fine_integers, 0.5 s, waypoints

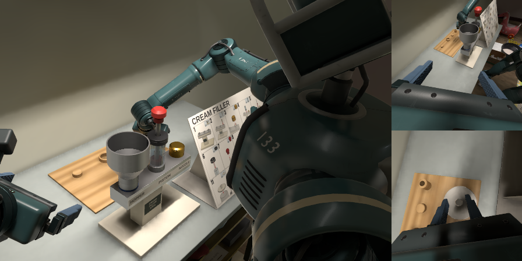R 391 -500 83, -11 -53 -84, -98 20 0, 40. L 458 120 374, 1 -83 -56, -96 15 -24, 110. Base. Camera 209 496 761, 4 -85 -52, -99 -11 10
39141,-50040,8267,16788,-20519,4914,3974,45756,11959,37424,14301,-18969,10155,11000,0,0,0

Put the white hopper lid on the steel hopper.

38972,-50097,6392,16862,-20497,4942,3674,45744,11955,37425,14296,-18965,10156,11000,-22,-4,-1
